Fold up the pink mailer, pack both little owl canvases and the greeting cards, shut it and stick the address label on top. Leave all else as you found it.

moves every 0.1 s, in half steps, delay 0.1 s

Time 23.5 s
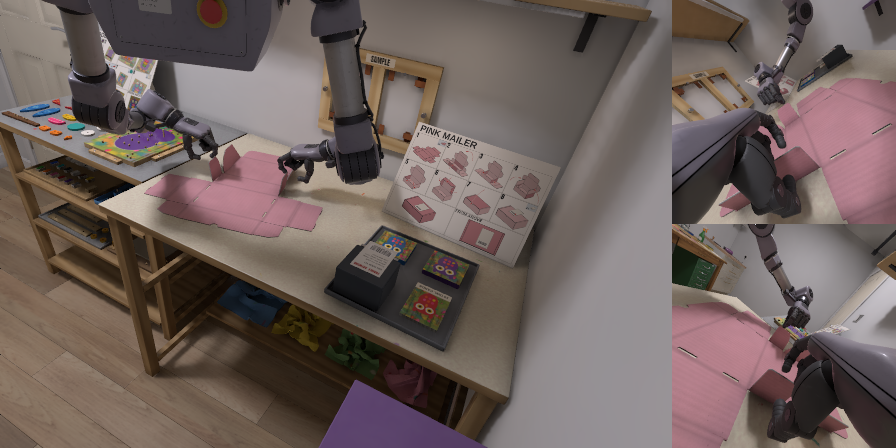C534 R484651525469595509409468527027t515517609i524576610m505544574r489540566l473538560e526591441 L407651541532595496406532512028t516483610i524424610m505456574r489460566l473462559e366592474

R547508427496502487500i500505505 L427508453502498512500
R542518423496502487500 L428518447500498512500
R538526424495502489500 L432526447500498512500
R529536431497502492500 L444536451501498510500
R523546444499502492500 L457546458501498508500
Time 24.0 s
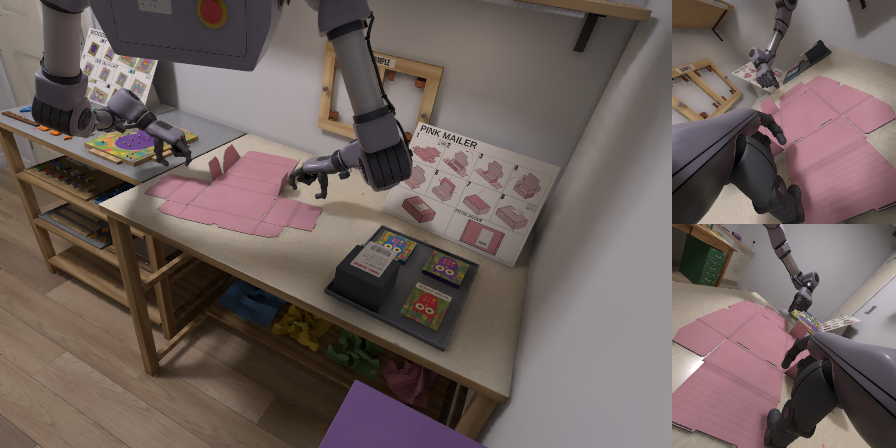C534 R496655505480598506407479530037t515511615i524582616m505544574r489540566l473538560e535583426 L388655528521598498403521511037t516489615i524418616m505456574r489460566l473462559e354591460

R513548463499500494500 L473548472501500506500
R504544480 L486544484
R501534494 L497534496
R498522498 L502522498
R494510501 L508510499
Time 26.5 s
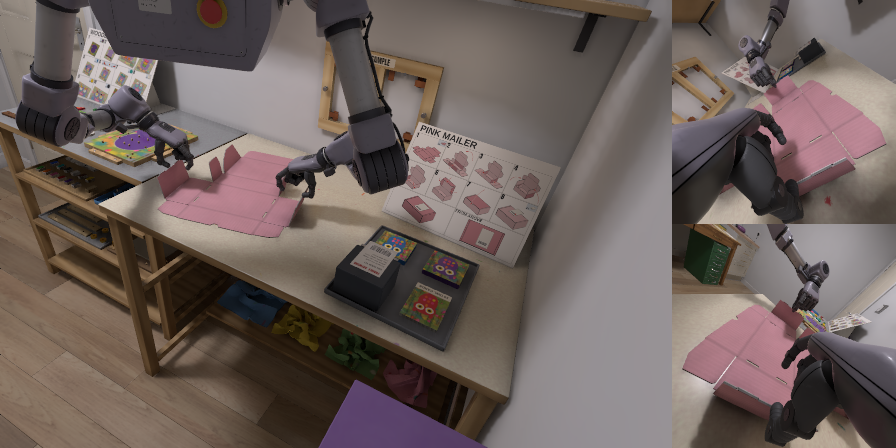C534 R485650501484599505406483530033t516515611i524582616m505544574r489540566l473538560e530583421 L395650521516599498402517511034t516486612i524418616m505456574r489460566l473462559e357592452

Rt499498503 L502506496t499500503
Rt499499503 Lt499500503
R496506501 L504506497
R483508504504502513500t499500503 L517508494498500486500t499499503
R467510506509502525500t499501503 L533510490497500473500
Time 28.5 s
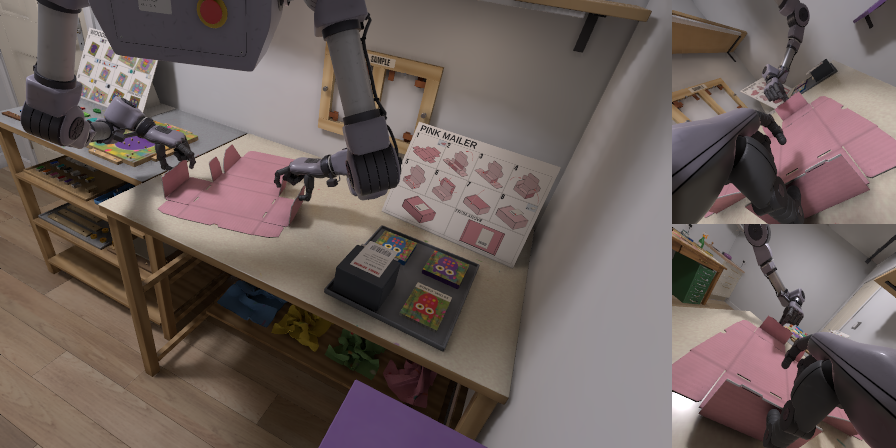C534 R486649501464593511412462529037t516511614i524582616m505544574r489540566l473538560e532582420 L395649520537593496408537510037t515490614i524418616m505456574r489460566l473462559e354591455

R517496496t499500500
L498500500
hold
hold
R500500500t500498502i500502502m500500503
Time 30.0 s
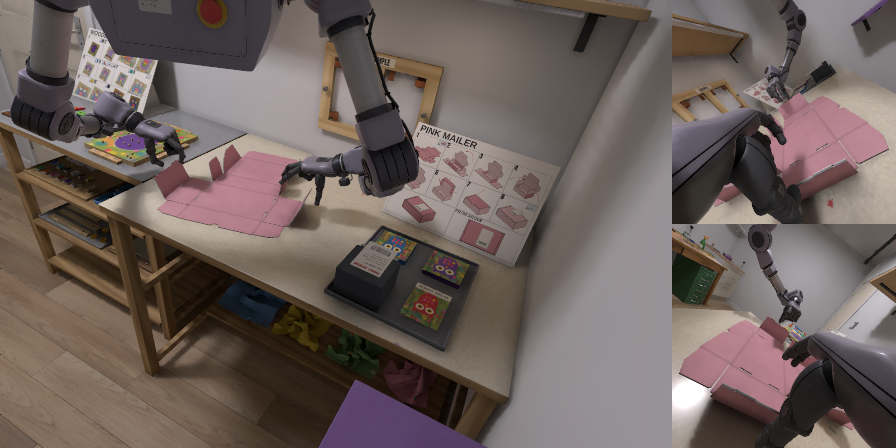C534 R490648500464593511412462529096t515487623i526606624m505606625r489540566l473538560e534581420 L391648521537593496408537510037t515489614i524418616m505456574r489460566l473462559e352591455

R485492504499500492500t500506501i500496501m500498500 L500502482500492502500t500499499i500501499
R466484512496500485500t500510501i499493501m500495500 L503502462499486506500t500495494i500505494
R441480519493500479500m500494500 L504504438501480508500
R426478529489500472500i500495500m500494500 L507502428501474510500t500495496i500504496
R413484537490502470500m500494500 L510502421499470512500t500498500i500501500
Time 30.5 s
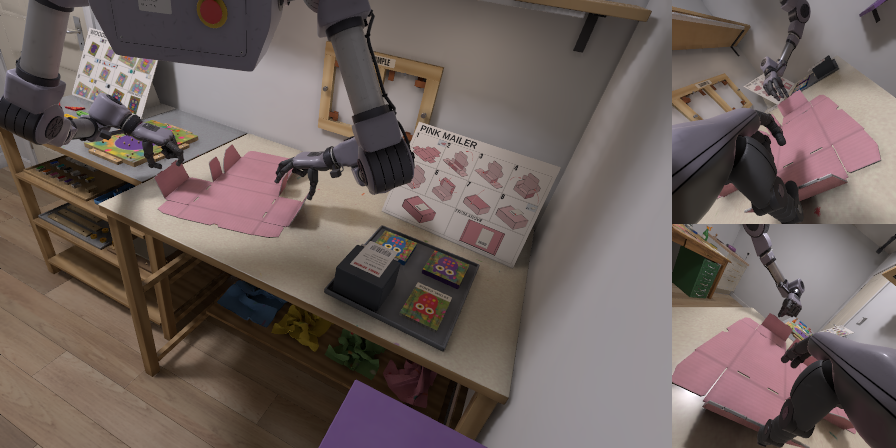C534 R479644504479597507407478530086t515497624i525598625m505600625r489540566l473538560e527585421 L392648510532595501405532497029t515484608i524423610m505456574r489460566l473462559e349588439

R408494543491504473500i500498500m500496500 L514504421499470512500t500490498i499509497m500500498r500500498l500500499
R405508547491504477500 L522508424499470512500t500498500i500502500m500500501r500500499l500500501
R408520545492504481500 L531514429497470512500m500500501r500500501l500500501
R418534540496502485500 L544520441493472511500i500497501r500500501
R425548537497500492500t500500501 L553526448491472511500
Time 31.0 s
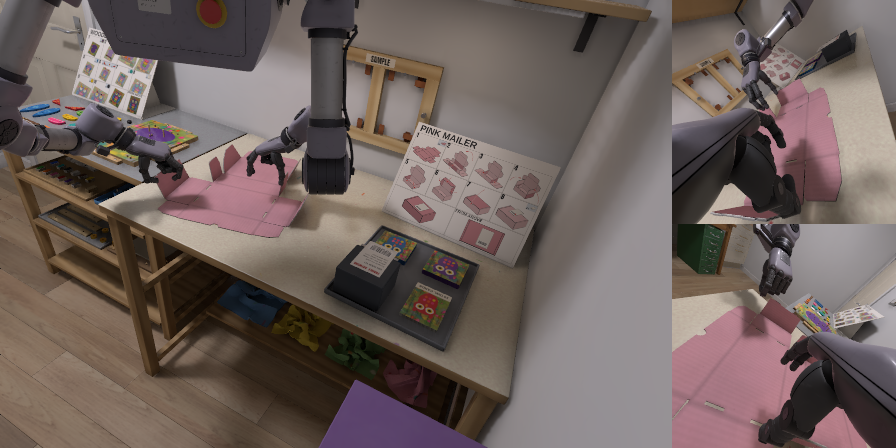C534 R456648515499600501406498534084t515497624i525596625m505596625r489540566l473538560e495594432 L399651492519598504407520470025t515481608i523426610m505456574r489460566l473462560e352580414

R440560531 L556530455491472511500l500500499
R453566524 L560534455489472511500
R472564513 L557540461489474511500
R487554506 L548548470491478509500
R496538503 L534550482495486505500
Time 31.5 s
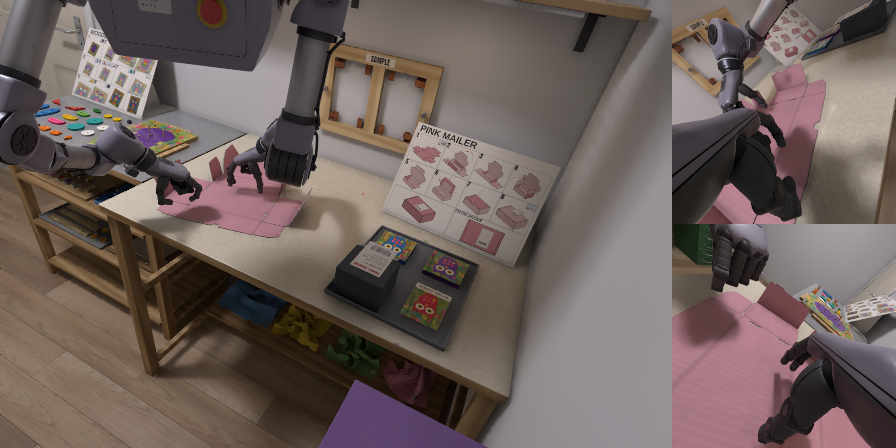C534 R446664520500600499406500534084t515497625i525596625m505596625r489540566l473538560e485595440 L413661481509600498415507447025t515481609i523426610m505456574r489460566l473462559e372579403

R500524500 L519544494498492502500
R502520498 L508534503
R502524498m500502501 L503522504
R504524497t500503500 L503510510
Rm500504502 L502504514500500502500
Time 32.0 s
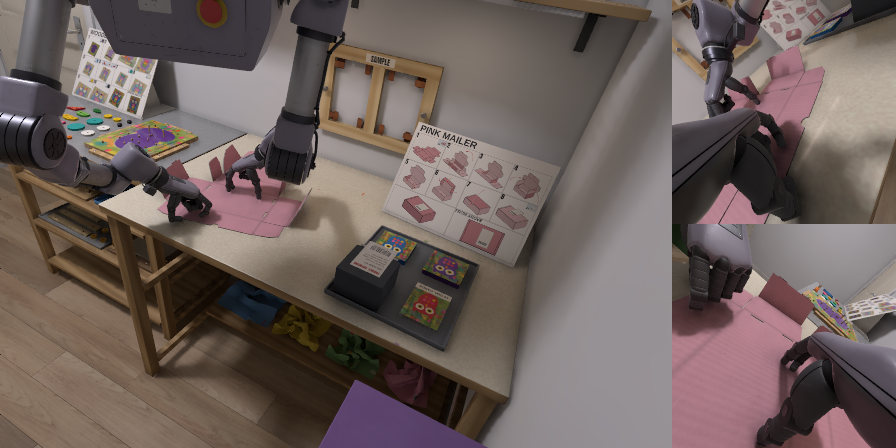C534 R445665520499600500406499534085t515495624i525595625m505593624r489540566l473538560e485595441 L415669481509600497417506444025t516481608i523426610m505456574r489460566l473462559e378582405

Rt500505500 L504502517
Rm500505502 L504500517
Rt500506501m500505503 L502500514
Rm500506503 L502500512502500498500t497498500
Rt499507501 L501494508511500489500
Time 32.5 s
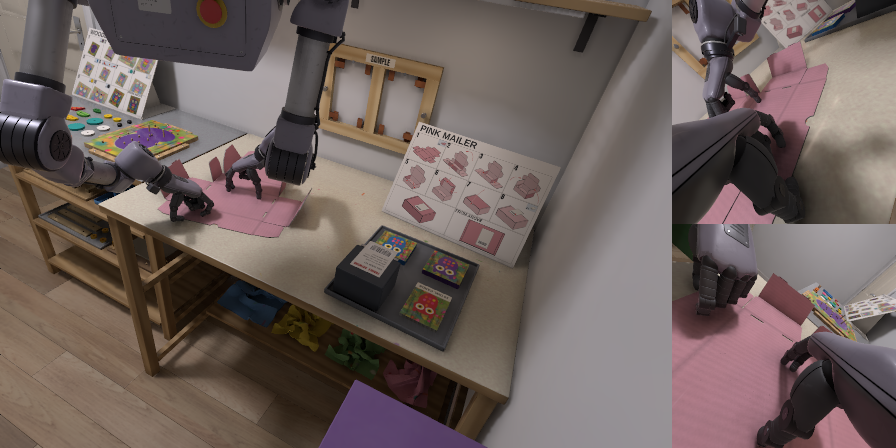C534 R445665520499600501406498534085t515495624i525596625m505594624r489540566l473538560e485595441 L416669483508600497417505444027t518484609i523426609m505456574r489460566l473462559e378583407

Rt499508501m500507502 L501488506523500481500t496496499
R505526495m500507502 L500482504531498478500t495495498
Rt499508501m500508502 L499476506533498476500t496494498
Rt499509501 L499472508533496476500t496493498
L499470512531494480500
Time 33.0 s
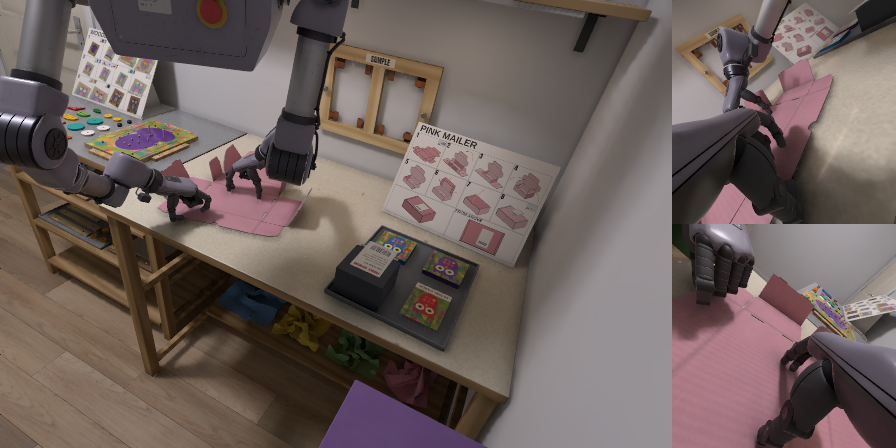C534 R445665521499600501406498535084t516496624i525596625m505595625r489540566l473538560e485595441 L416664484527594521422534447027t515483609i523426610m505456574r489460566l473462559e380580402

Rt498509502m500508502 L499472512522496485500t498496499
L497474508511500489500t502501500
R501526494 L499474510t502503501
Rm500508502 L501476510498502498500
Rt498509501 L501486506
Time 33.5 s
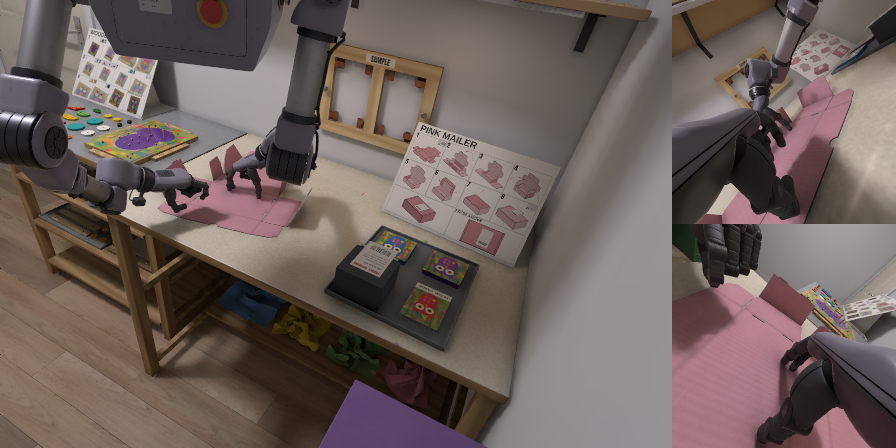C534 R445665521499600501406499534083t516497625i525596625m505595625r489540566l473538560e485595441 L417657487534589530426545450025t515481608i523426610m505456574r489460566l473462559e380579401

L500494504
Rt497509501
hold
Rm500509501
Rt497509500
L496500500
L494498499
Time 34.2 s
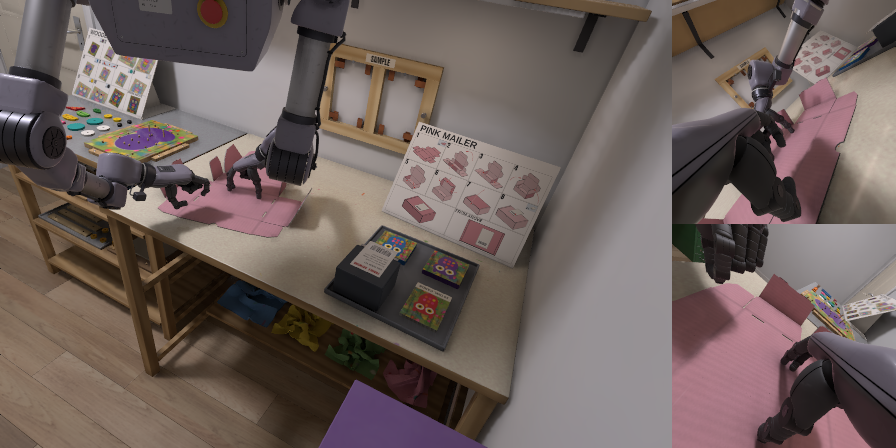C534 R446665521499600501406498535083t516498624i525596625m505596625r489540566l473538560e485595440 L417657488535589530426545450025t515482608i523426610m505456574r489460566l473462559e379579401

Rt496509501
hold
hold
L499502496495500505500
L497504492489502511500
L496504487482502514500
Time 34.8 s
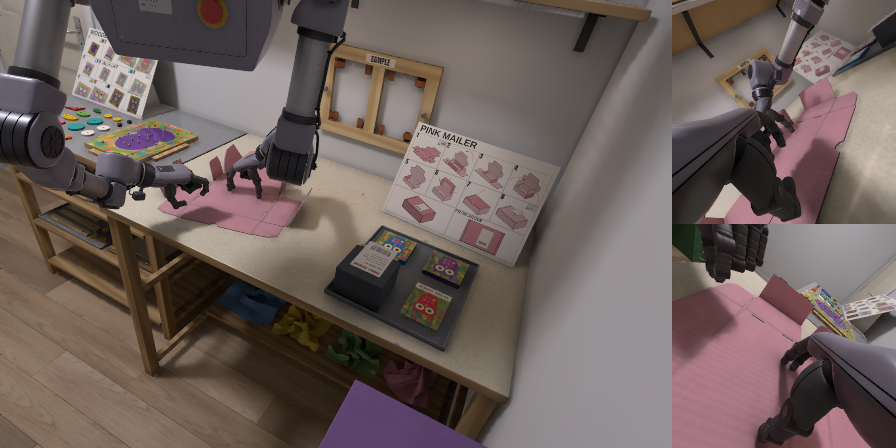C534 R446665521499600501406498535083t516498624i525596625m505596625r489540566l473538560e485595440 L417657487533591527425542449025t515482608i523426610m505456574r489460566l473462559e379578401

L494506483478502517500
Rt496509501m500509501 L494506481477504521500
L494508483475504521500
L494516485475504519500
L493526489477502519500
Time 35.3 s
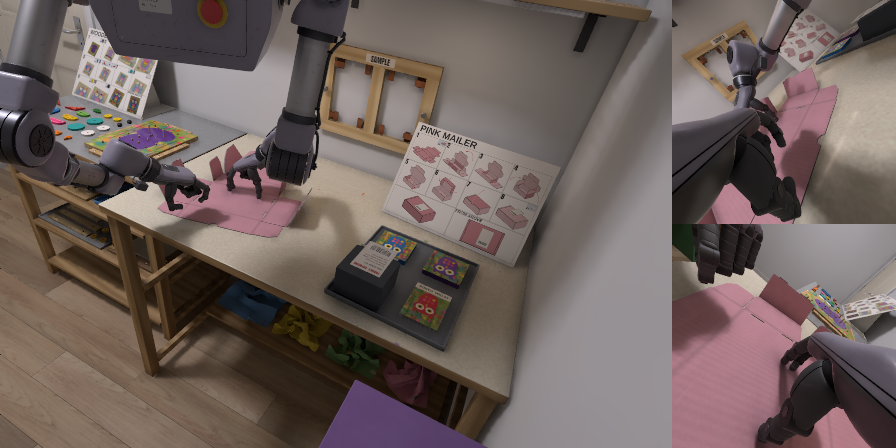C534 R445665521499600501406498535083t515498624i525596625m505596625r489540566l473538560e485595440 L415660482515599505418516445025t515482608i523426610m505456574r489460566l473462559e375578401

L497536496484502514500
L500542502491502507500
Rt495509501 L500536504496502503500
L500524504
Rt495509500 L499510510
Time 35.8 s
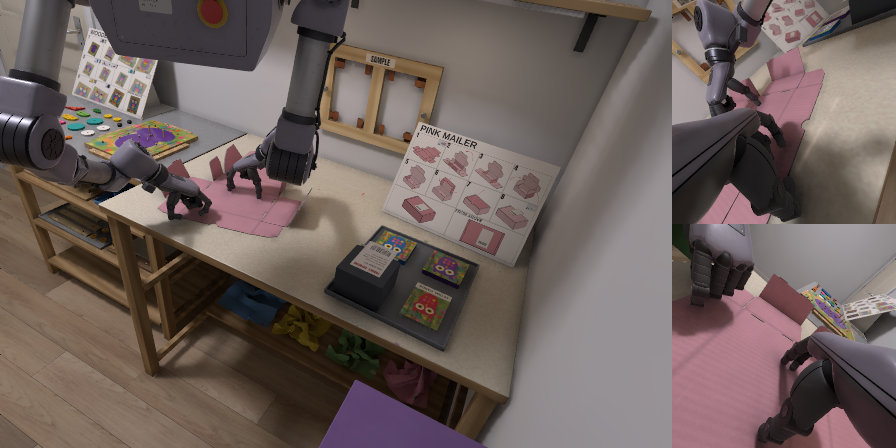C534 R445665521499600501406499535083t515498625i525596625m505596625r489540566l473538560e485595440 L415669481508600497416505446025t515482608i523426610m505456574r489460566l473462559e377582406

L500504514
L502502518
L502500516
L500500514
L501500510504500499500t498498499
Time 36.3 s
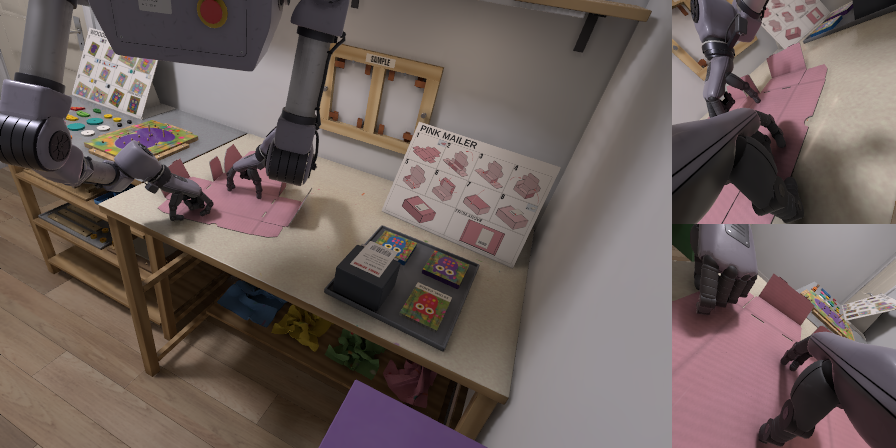C534 R445665521499600501406498535083t514498624i525596625m505596625r489540566l473538560e485595440 L415669484508600496416505446027t518484609i523426609m505456574r489460566l473462559e377583408

L501494508513500490500t497497499
Rt497508501 L499488506523500481500t496496499
L497482506529498475500t496495498
L497476506531496476500t495494498
L497474508533496478500t495493498
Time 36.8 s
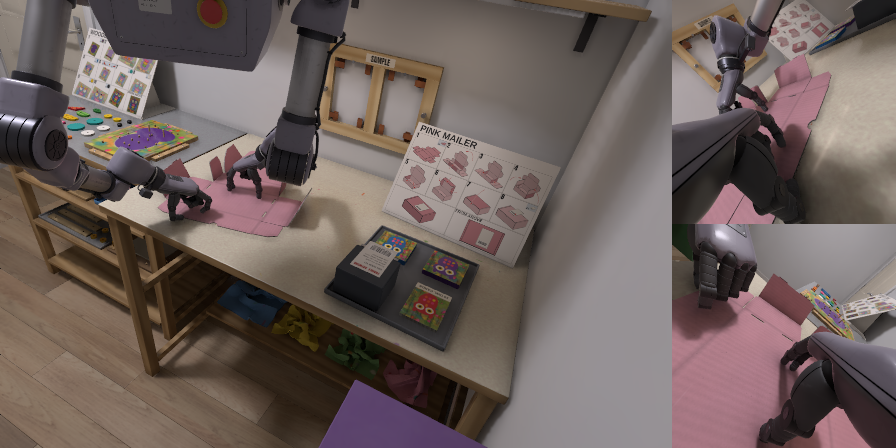C534 R445665521499600501406498535083t514498624i525596625m505596625r489540566l473538560e485595440 L416666484523596514420527447029t517485609i523426610m505456574r489460566l473462559e378581404

Rt498508501 L497472512531496480500t495492498
L500470516522496485500
Rt498507501 L502470518513498490500t497492498
L501474510505500495500t502501500
L499478510498502498500t503503501
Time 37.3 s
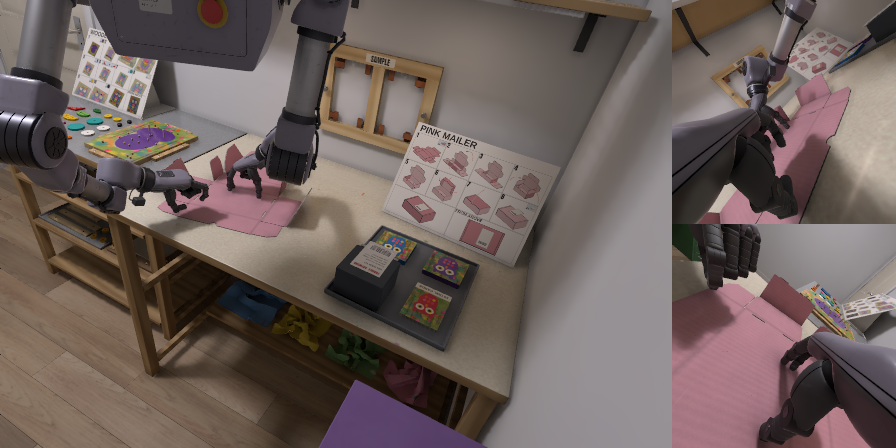C534 R445665521499600501406499535083t515499624i525596625m505597625r489540566l473538560e485595441 L416658488534589530425545451022t513478607i523426610m505456574r489460566l473462559e379579402

Rt498506501 L499486508t502504501
Rm500507500
hold
hold
Rm500507501 L499502494496500503500
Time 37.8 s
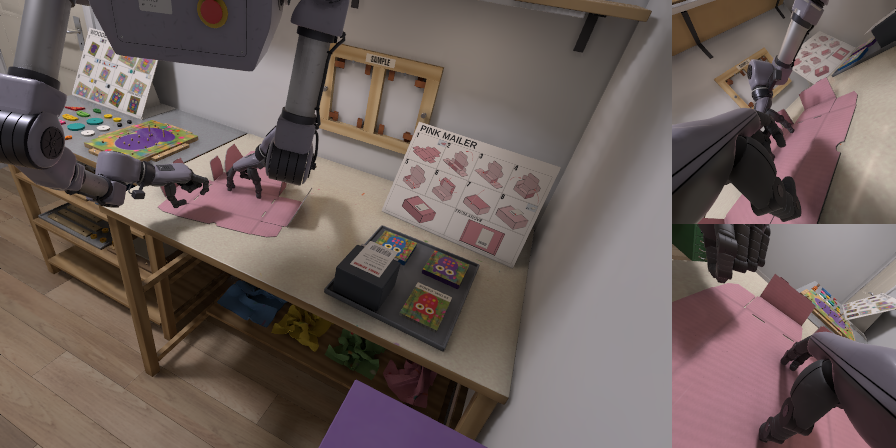C534 R445665521500600501406499535083t515498625i525596625m505597625r489540566l473538560e485595441 L416657489535589529425545451025t515482608i523426610m505456574r489460566l473462559e378579402

Rt498506501 L497504490489502509500
L496506485482502516500
L494506483479502520500
Rt498505500 L497506479477504521500
L495508479475504521500
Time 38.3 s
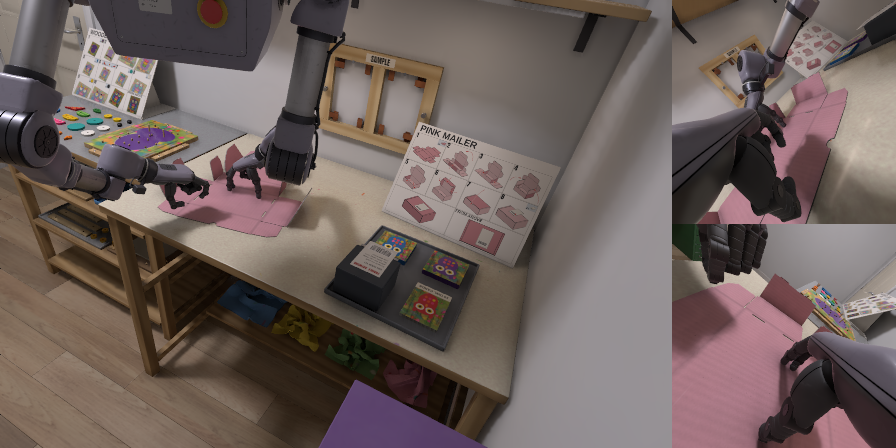C534 R445665521500600501406499535083t515498625i525596625m505596625r489540566l473538560e485595441 L415658485522596514419526447025t515482608i523426610m505456574r489460566l473462559e375578401

Rm500507502 L496516483475504519500
L496526487478502517500
L497538496484502514500
L498544500491502509500
L500536504
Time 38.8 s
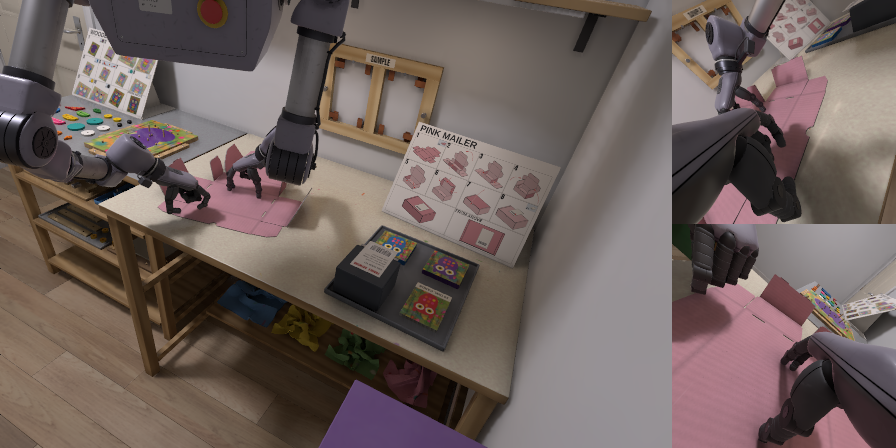C534 R445665521499600501406499535083t515498624i525596625m505596625r489540566l473538560e485595441 L414665482509600498416507446025t515482608i523426610m505456574r489460566l473462559e375581405

L501522504
L501510508
L502504512
Rt499505501 L502502516
Rm500507501 L502502514
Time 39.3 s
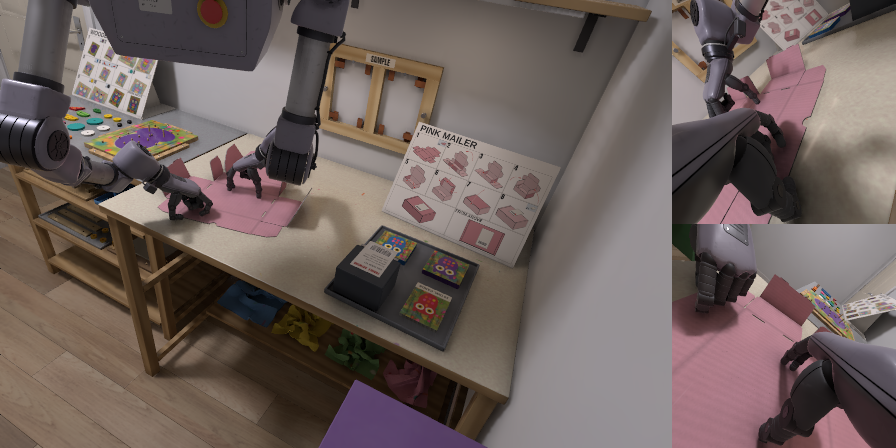C534 R445665521499600501406498535083t515498624i525596625m505596625r489540566l473538560e485595441 L415669484508600497416506447027t517483609i523426609m505456574r489460566l473462559e377583408

L502500514
Rm500507501 L503500510502500498500t497498499
L501494508511500491500t496497499
L499488506521500480500t495496499
Rt499505500 L500482504529498475500t495495499
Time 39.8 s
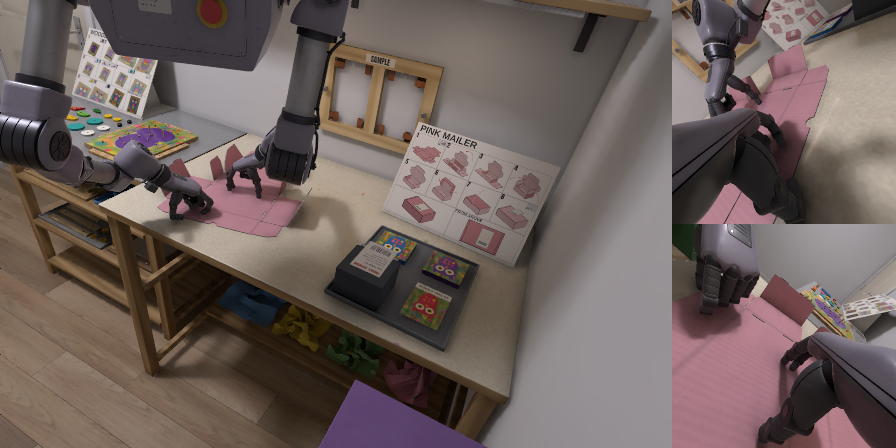C534 R445665521499600501406499535083t515498625i525596625m505596625r489540566l473538560e485595441 L415668485515599503416514447029t518485609i523426610m505456574r489460566l473462559e377583407

L497476506533496476500t495493498
L497472508533496476500t495492498
L499472512531496480500
L500470516522496485500t495491497
L502472514511498489500t497493498
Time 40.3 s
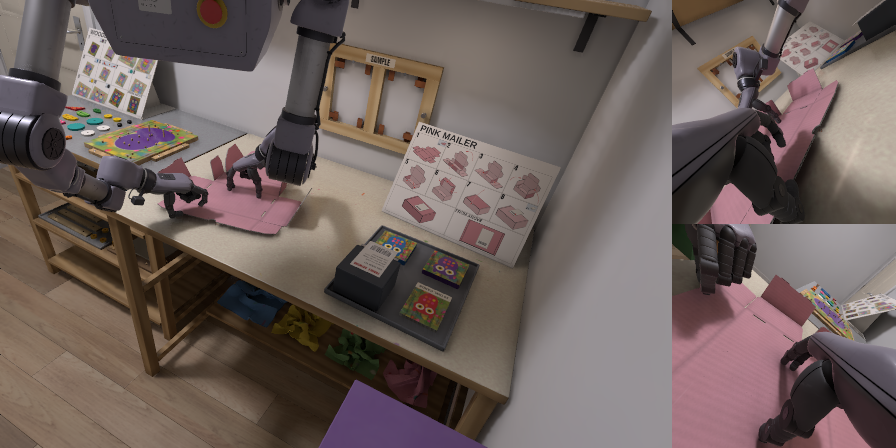C534 R445665521499600501406498535083t515498624i525596625m505597625r489540566l473538560e485595441 L415662487532591527423541451025t514481608i523426610m505456574r489460566l473462559e379580403

Rt499504501 L499476508503500494500t502501500
Rm500505501 L501478510499502496500t503504501
hold
Lt501502501
L499500496
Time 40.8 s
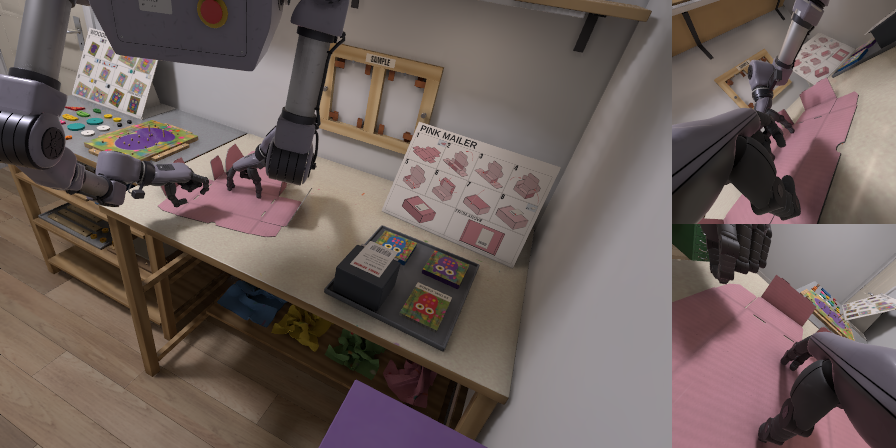C534 R445665521499600501406499535083t515498624i525596625m505597625r489540566l473538560e485595441 L416657490536589529425546452025t515481608i523426610m505456574r489460566l473462559e378580403

hold
Rm500505501 L498500498500500502500
L499502494495500505500
Rm500504502 L497504490489502509500
Rt498504501 L496504485482504516500
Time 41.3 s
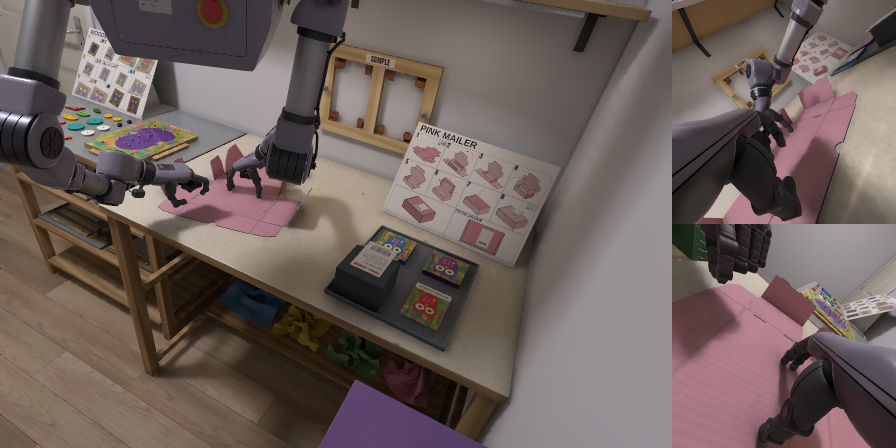C534 R445665521499600501406499535083t515498624i525596625m505597625r489540566l473538560e485595441 L416657488532592524422540451025t515481608i523426610m505456574r489460566l473462559e377580402

L494506483479504520500
Rt498504501 L495506479477502521500
Rm500505501 L495510479475502521500
L496516481475504521500
Rt499503500i500498500m500500501 L496526485477504519500
